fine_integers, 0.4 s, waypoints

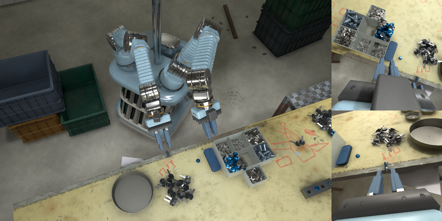R 539 393 16, 49 61 -62, 78 -62 0, 24. L 443 535 111, 25 47 -84, 88 -48 0, 16. Camera 942 622 1028, -46 -26 -85, -51 86 1
53925,39342,1620,-22827,-11043,-11031,2374,44294,53526,11146,-23842,-14093,-6885,1627

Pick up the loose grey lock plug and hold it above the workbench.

54805,40401,747,-23357,-10716,-10873,1819,44300,53530,11138,-23843,-14094,-6883,1627
